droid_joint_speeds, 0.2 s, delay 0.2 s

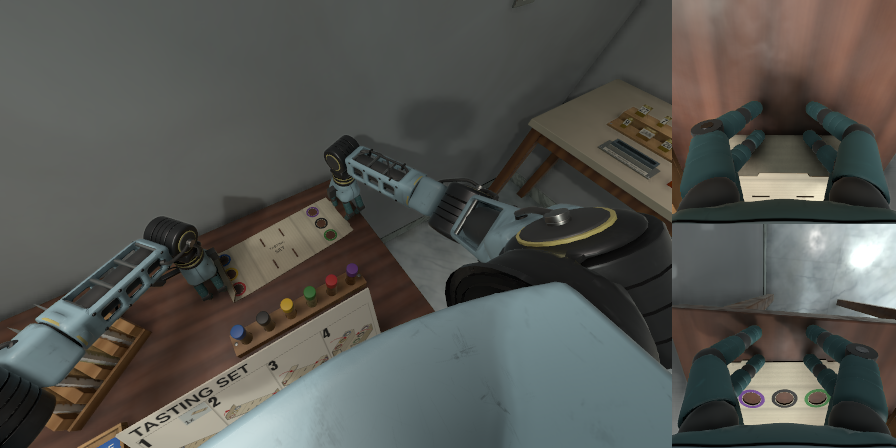R joints 32 32 -37 66 39 -83 -167, 514 -329 797, 0 -8 -100, -100 -4 0, 45, tips 19 -30 131, 19 31 131, -19 31 131, -19 -31 131. L joints 55 17 -82 65 -121 75 53, 497 93 800, 0 4 -100, 100 4 0, 45, tips 18 30 131, 19 -30 132, -19 -31 132, -19 31 131. Torso joints 786. Base. Camera 113 -38 1472, 45 -29 -84, -54 -84 0

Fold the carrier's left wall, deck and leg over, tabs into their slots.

[0.01, -0.01, 0.00, -0.01, 0.00, 0.00, 0.00, 0.60, 0.000, 0.000, 0.000, 0.000, 0.000, 0.000, 0.000, 0.000, 0.000, 0.000, 0.000, 0.000, 0.07, 0.01, 0.03, 0.10, 0.03, 0.11, 0.05, 0.59, 0.000, 0.000, 0.000, 0.000, 0.000, 0.000, 0.000, 0.000, 0.000, 0.000, 0.000, 0.000, 0.000, 0.000, 0.000, 0.00]
